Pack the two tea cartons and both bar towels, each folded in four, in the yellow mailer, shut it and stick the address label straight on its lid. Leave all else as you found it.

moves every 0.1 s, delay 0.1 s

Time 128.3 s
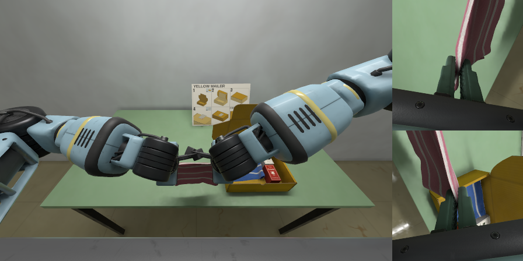C542 R521597316500587550500450587005e586513300 L485597316501586551500551414009e407547304 E500542

B495461500
B494461500
B494461500
B495460501
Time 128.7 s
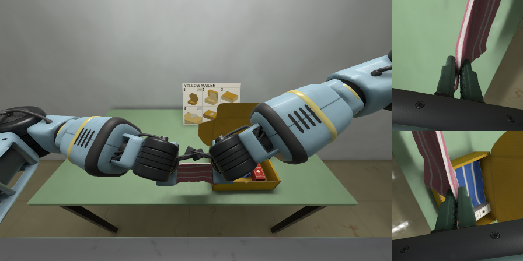C542 R521597316500587550500450587005e586513300 L485597316501586551500551414009e407547304 E500542

B495461501
L499501501 B495462500
B495463500
B495464500
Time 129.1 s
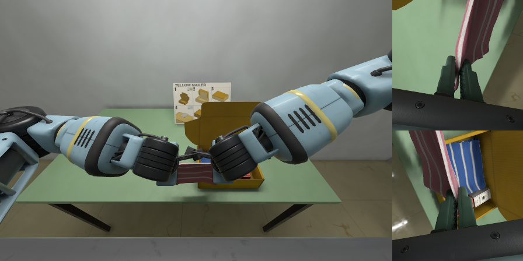C542 R521597316500587550500450587005e588513300 L485597316500586551500551414009e409547304 E500542

B495465501
B496467501
B496469500
B496471500
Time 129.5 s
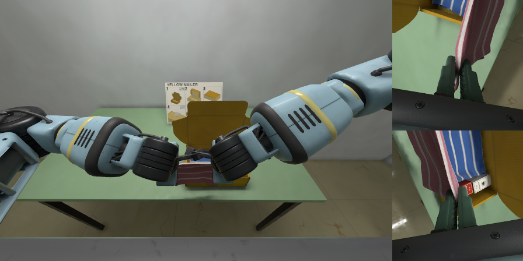C542 R521597316500587550500450587005e586513300 L485597316500586551500551414009e407547304 E500542

B496472500
B496474500
B497477500
B497479501
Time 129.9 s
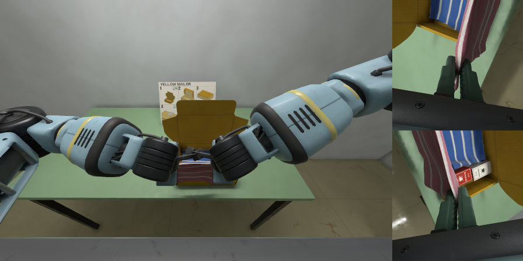C542 R521597316500587550500450587005e588513300 L485597316500586551500551414009e409547304 E500542

B498482501
B498484500
B498487500
B498490500
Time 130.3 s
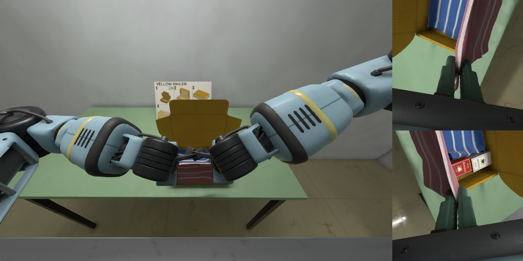C542 R521597316500587550500450587005e587513300 L485597316500586551500551414009e408547304 E500542

B499493500
B500495500
hold
hold
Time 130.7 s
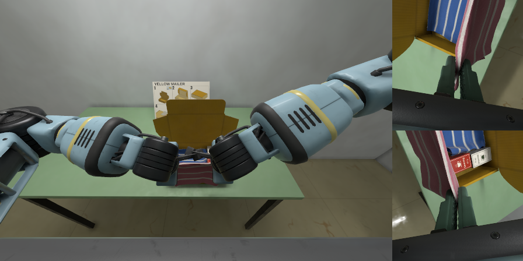C542 R521597316500587550500450587005e588513300 L485597316500586551500551414009e409547304 E500542

hold
hold
hold
hold
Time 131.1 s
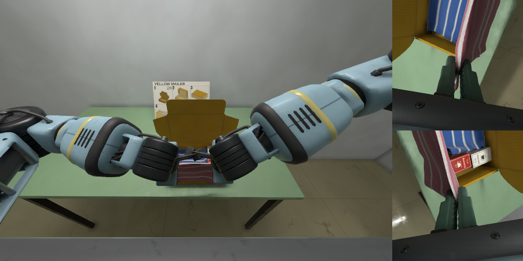C542 R521597316500587550500450587005e588513300 L485597316501586551500551414009e409547304 E500542

R500500500500500500500 L500500500500500500500
hold
hold
hold
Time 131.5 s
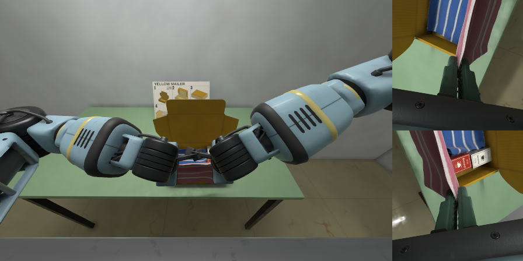C542 R521597316500587550500450587005e588513300 L485597316501586551500551414004e409547304 E500542

hold
hold
hold
hold
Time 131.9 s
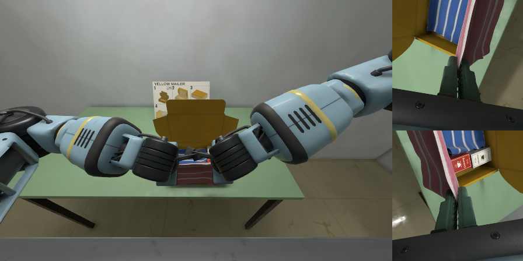C542 R521597316500587550500450587005e588513300 L485597316501586551500551414004e409547304 E500542

hold
hold
hold
hold
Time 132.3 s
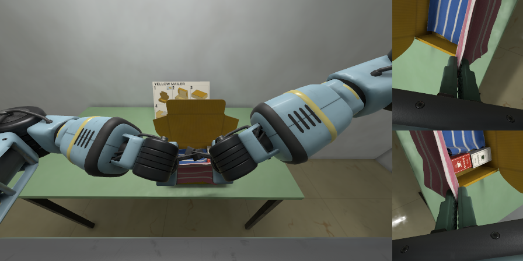C542 R521597316500587550500450587005e588513300 L485597316501586551500551414004e409547304 E500542

hold
hold
hold
hold
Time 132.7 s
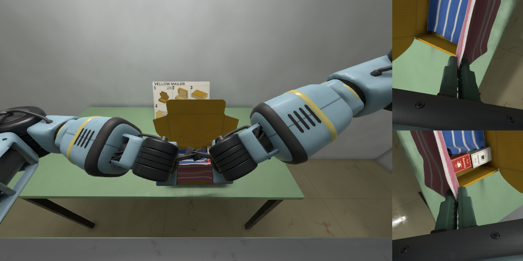C542 R521597316500587550500450587005e588513300 L485597316501586551500551414004e409547304 E500542

hold
hold
hold
hold
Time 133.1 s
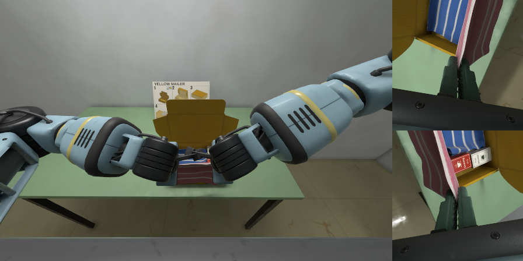C542 R521597316500587550500450587005e588513300 L485597316501586551500551414004e409547304 E500542

R493522503496500500500 L492522503495500500500
R485543506491500500500 L484543505491500500500
R481552508489500500500 L480552507489500500500
R482546510490500500500e481531512 L481547510490500500500
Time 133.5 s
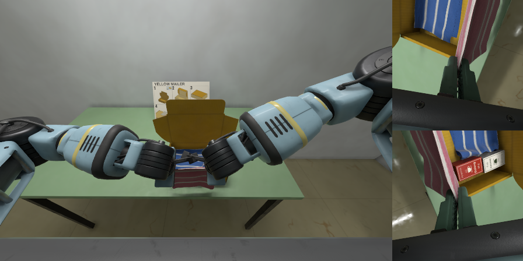C542 R518607317500590544501456590005e584520304 L482607317500589545500545411004e405552302 E500542

R488538516491500500500e486524508 L486538516491500500500
R494527525492500500500 L492527524491500500500
R498519534493499500500 L497519533492500500500
R500514539494499500500 L499514539494500500500
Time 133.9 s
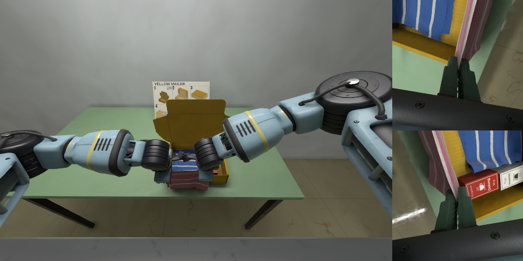C542 R512624326500595530501470595005e579532307 L476624326500595530500530405004e400559298 E500542

R501512541495500500500 L499512541496500500500e513499507
R502511541 L499511541498500500500
R502511542 L499511542
R502512542502500500500e488514502 L500511542501500500500
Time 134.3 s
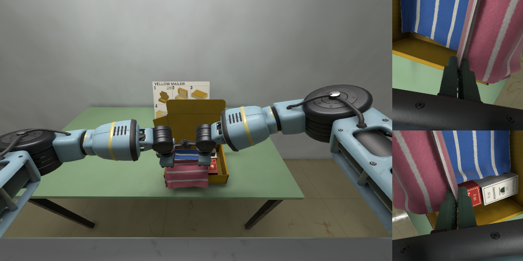C542 R512630343500597524500476597005e577538308 L476630343501597524500524403004e405560300 E500542

R501513542505500500500 L499513542505500501500
R501514541508500500500 L499515540508500501500
R502519532509500499500 L499520531509500500500
R502523523509500499500 L500523521508500500500
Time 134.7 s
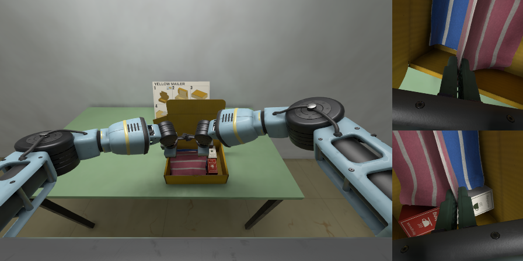C542 R512635358500595530500470595005e571546309 L476636359500595530500530405004e412564303 E500542

R501527515507500500500 L499527514507499501500
R502527510506500500522e491517499 L499526510506500500522
R502517506504500500500 L499516505504500500500
L500505502
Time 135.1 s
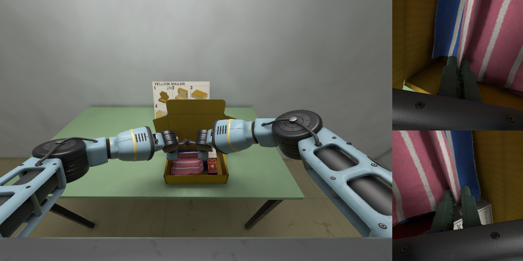C542 R512648366500592540500460592019e567554309 L476648366500592539500539408013e416570302 E500542

R500498501502500500500 L502498501502500500500
R500499500
R500499500 L500499500501500500500
R500496501 L500496501
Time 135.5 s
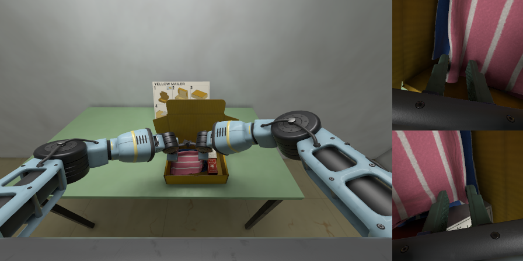C542 R512648366500591542500458591027e566555309 L476648366500591541500541409026e416571302 E500542

R500486500 L500486500500500500500e497489502
R500474497499500500500 L500474497498500500500
R500463493497500500500 L500463493496500500500
R501459487495500500540 L500459487495500500540
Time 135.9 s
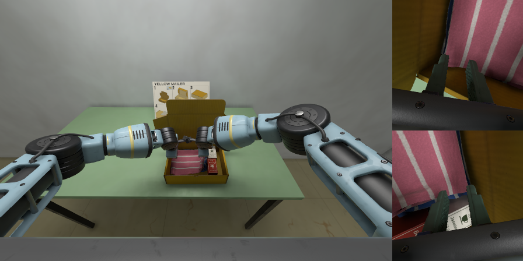C542 R512639366500591541500459591027e568550309 L476639366500592540500540408026e415567303 E500542

R506457483495500500540e518467498 L496458483495500500540
R513460480495500500540e523467496 L491460480496500500540
R526467476496501500531e534470493 L483466476496500500535
R538473472496500500500e544473488 L476472472496500500500
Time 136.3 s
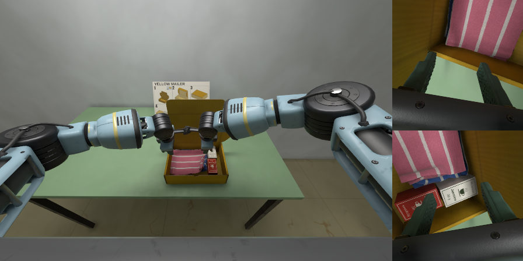C542 R515623359500594535500465594064e576537308 L474624359500594535500535406059e408558302 E500542

R545474471497500500500 L472474471497500500500
R547475470498500500500 L470474470498500500500
R548478469497500500500 L469478469497500500500
R548477469497500500500e549482470 L469476469497499500500
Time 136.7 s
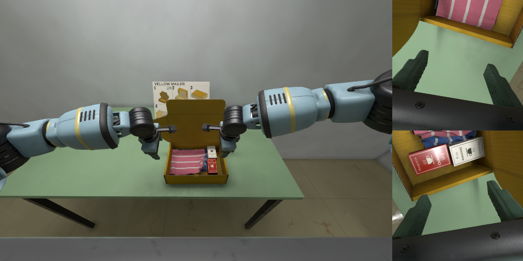C542 R535610345500595531500469595081e597526301 L461610345500595531499531405079e393551295 E500542

R548476469497500499500 L469476469497499500500e469484474
R548477469497500499500 L469476469
R548477470497500500500 L469476470498500500500
R545479472 L471478472497500500500
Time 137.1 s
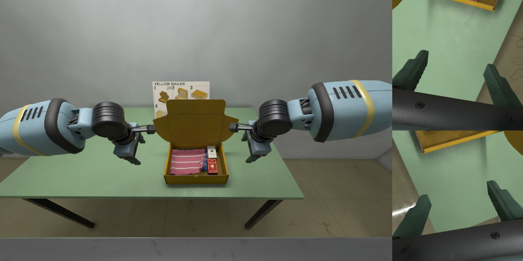C542 R553601333500596528500472596081e618520286 L449601333500596528500528404079e379545283 E500542

R528487482498501500500 L482487483
L494496494
R501501501499500499500
hold
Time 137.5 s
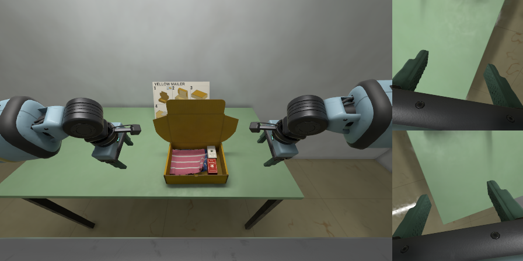C542 R565595325499597526500474597081e630520274 L441595325500597526500526403079e372543274 E500542

hold
hold
L500499500
R500500500
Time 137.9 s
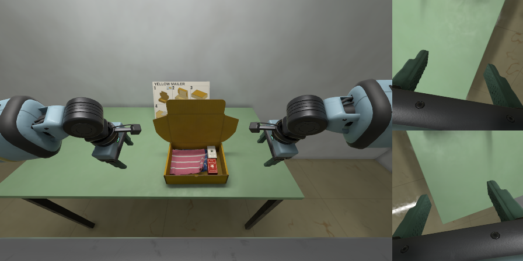C542 R566595325500597526500474597081e630520274 L441595325500597526500526403079e372543275 E500542

hold
hold
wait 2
Re504510500
Re506519501
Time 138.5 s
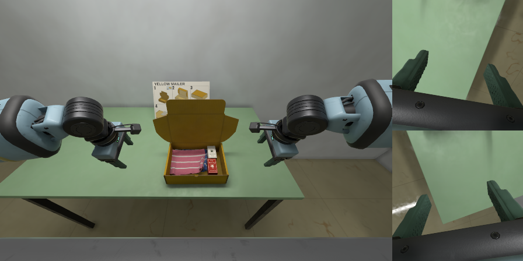C542 R566595325500597526500474597081e630520274 L441595325500597526500526403079e372543275 E500542

R501500500e506521501
Re504519501
Re504519500 L500499500
Re503520501
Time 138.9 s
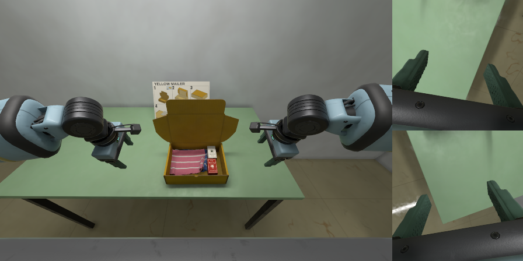C542 R566595325500597526500474597081e632528274 L441595325500597526500526403079e372543274 E500542

hold
hold
R500499500
hold
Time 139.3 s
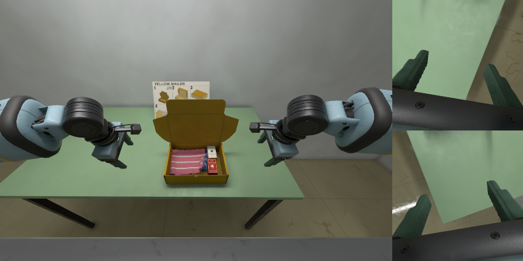C542 R566595325500597526500474597081e633533274 L441595325500597526500526403079e372543274 E500542

hold
hold
R500502525496499510497 L500502525497502491497
R500503549493498519500 L500504550493503481500
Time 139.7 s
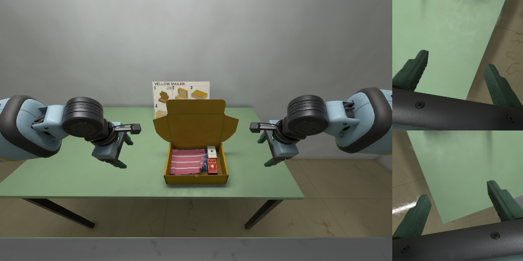C542 R565595326498597525500475597079e633533274 L441595327502597525500525403079e372543275 E500542

R500504558492497522497 L500505560492503478497
R499503557493497522500 L500503558493503478500
R500502551494498520497 L500502551494503480497e517509520
R500501545495498518500 L500501546495502482500
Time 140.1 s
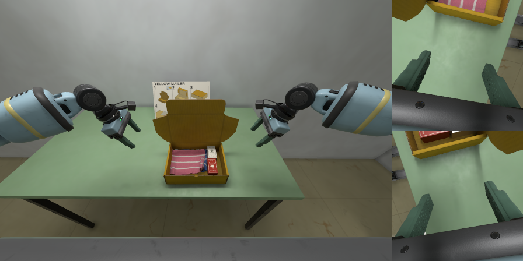C542 R566596350467593513503487599072e630539279 L441596351533593512502513401071e376547279 E500542

R500501541496498517497 L500501543496502483497
R500502535496499514500 L500502536496502486500
R500502529496499511497 L500502529497501489497
R500500525497499510500 L500500526497501490500
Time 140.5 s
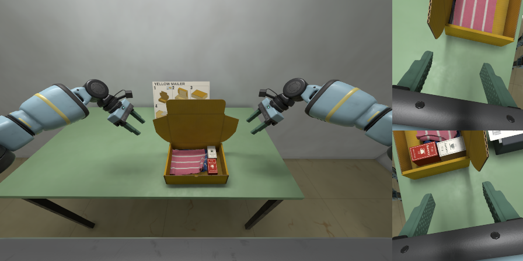C542 R566597366446584505502495600066e621546289 L441597367554584504500505400065e387552290 E500542

R500501524497499509497 L499501525497501491497
R496506521498499508500 L504505522498501492500
R489513517498500507497 L511513517498500494497
R484519511 L516519510499500496500
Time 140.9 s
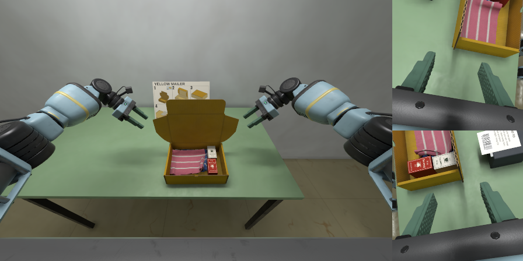C542 R565598376436577501501499600063e607551298 L442598377564577500499501400062e401555299 E500542

R480522505500500501497 L519522504500500498497
R479523501e490509503 L520523501
R479524500500500500497e491509502 L521524500500499501497
R484518500e493507501 L517519500
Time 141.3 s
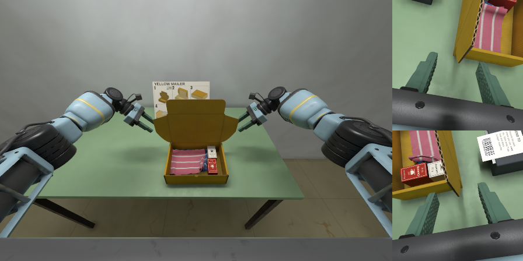C542 R555608378433574500500500600054e599556302 L451608379567574499499500400053e410559303 E500542

R493509500500501500497e497504500 L507509500500500500497
Re500500499
R500500499500500500497 L500500500500500500497
hold
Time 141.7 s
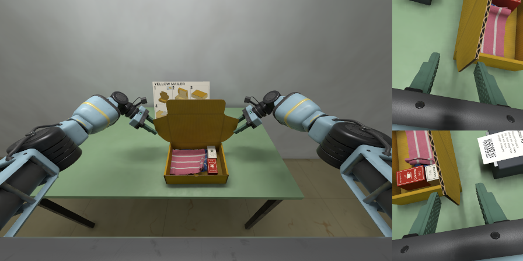C542 R552612379433574501501500600048e597558303 L454612379567574499499500400047e412562303 E500542

R500500501500500500497 L500500500500500500497
hold
R500500500500500500497 L500499500500500500497
L500500500
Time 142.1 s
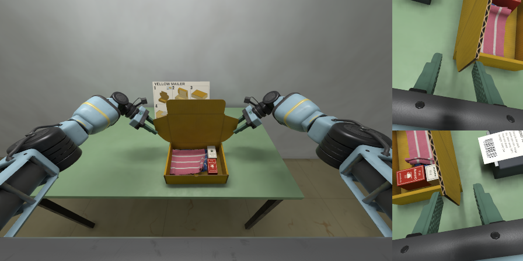C542 R552612379433574500501500600042e597558302 L454612379567574499499500400041e412562303 E500542

R501500500500500500497 L500500500500500500497
hold
R500500500500500500497 L500500500500500500497
hold
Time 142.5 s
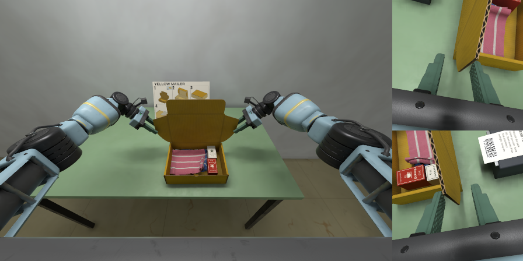C542 R552612379433574500501500600036e597558302 L454612379567574499499500400035e412562303 E500542

R500500500500500500497 L500500500500500500497
hold
R500500500500500500497 L500500500500500500497
hold
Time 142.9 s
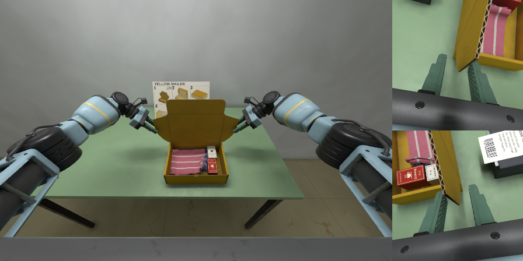C542 R552612379433574500501500600033e597558302 L454612379567574499499500400032e412562303 E500542

R500500500500500500497 L500500500500500500497
hold
R500500500500500500497 L500500500500500500497
hold
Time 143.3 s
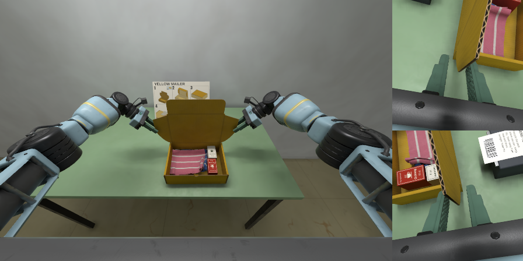C542 R552612379433574500501500600027e597558302 L454612379567574499499500400026e412562303 E500542

R500500500500500500497 L500500500500500500497
hold
R500500500500500500497 L500500500500500500497
hold
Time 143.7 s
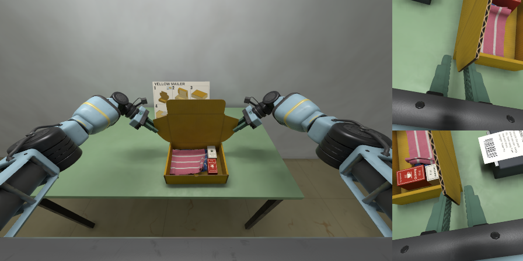C542 R552612379433574500501500600018e597558303 L454612379567574499499500400017e412562303 E500542

R500500500500500500497 L500500500500500500497
hold
R500500500500500500497 L500500500500500500497
hold
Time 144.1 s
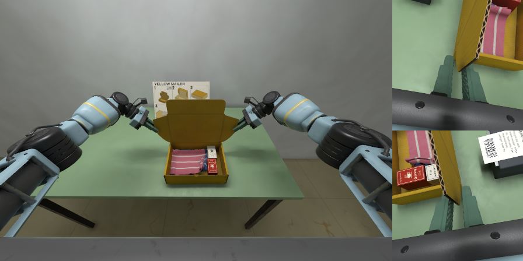C542 R552612379433574500501500600015e597558303 L454612379567574499499500400014e412562303 E500542

R500500500500500500497 L500500500500500500497
hold
R500500500500500500497 L500500500500500500497
hold
